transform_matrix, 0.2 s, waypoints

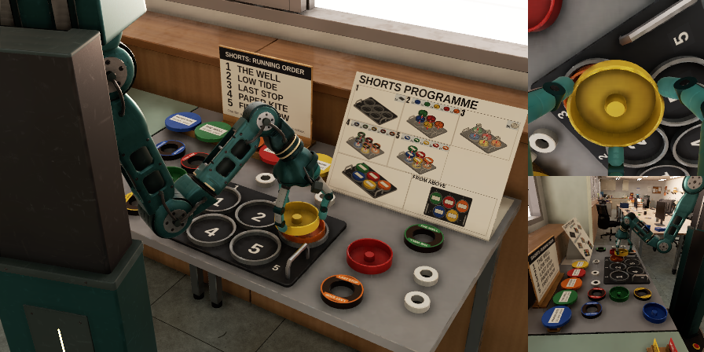R 330 -284 86, 1 -1 -100, -18 98 -1, 93, tips 0 -55 153, 47 27 153, -48 28 152. Base. Camera -874 -559 954, 81 24 -53, 26 -96 -2
matrix: -0.984 -0.178 0.010 0.330 -0.178 0.984 -0.008 -0.284 -0.008 -0.010 -1.000 0.086; gripper: 0.093; thumb: 0.000 -0.055 0.153; index: 0.047 0.027 0.153; middle: -0.048 0.028 0.152
base: 0.000 0.000 0.000

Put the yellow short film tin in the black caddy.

matrix: -0.992 -0.130 0.003 0.284 -0.130 0.992 -0.001 -0.215 -0.003 -0.002 -1.000 0.072; gripper: 0.079; thumb: 0.000 -0.048 0.153; index: 0.032 0.019 0.151; middle: -0.033 0.019 0.151
base: 0.000 0.000 0.001
